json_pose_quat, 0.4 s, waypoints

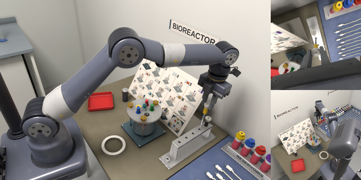R 662 -134 248, -1 1 -100, 17 -98 -1, 25. Base. Camera 132 -557 772, 35 72 -60, 91 -42 2
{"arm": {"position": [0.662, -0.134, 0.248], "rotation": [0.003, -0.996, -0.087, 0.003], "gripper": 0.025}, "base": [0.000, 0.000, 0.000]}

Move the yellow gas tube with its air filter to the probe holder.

{"arm": {"position": [0.662, -0.135, 0.197], "gripper": 0.019}}
